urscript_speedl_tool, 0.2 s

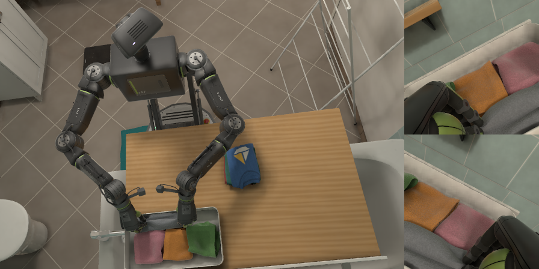R -393 1331 150, 23 97 -1, 9 -3 -100, 0, tips 14 36 125, 18 51 126, 3 50 126, -13 50 122, -29 51 110. L -235 1334 167, -23 97 -5, -8 3 100, 0, tips 17 -41 126, 23 -54 127, 3 -53 126, -13 -50 122, -28 -51 110. Base. Camera 2248, -10 92 38, 99 11 0

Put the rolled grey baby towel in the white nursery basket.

speedl(in_tool([0.000, 0.006, 0.000, 0.00, 0.00, 0.00]), a=5) # right
rq_move(193) # right
set_thumb([-0.012, -0.145, 0.041]) # right
set_index([0.003, 0.116, 0.020]) # right
set_middle([-0.002, 0.076, 0.011]) # right
set_ring([-0.003, 0.062, -0.001]) # right
set_little([0.004, 0.055, -0.004]) # right
speedl(in_tool([0.000, -0.005, -0.004, -0.02, 0.01, 0.00]), a=5) # left
rq_move(193) # left
set_thumb([-0.014, 0.167, 0.038]) # left
set_index([0.008, -0.114, 0.020]) # left
set_middle([0.001, -0.068, 0.010]) # left
set_ring([0.002, -0.046, -0.002]) # left
set_little([0.002, -0.053, -0.002]) # left
set_base([0.000, 0.000, 0.00])
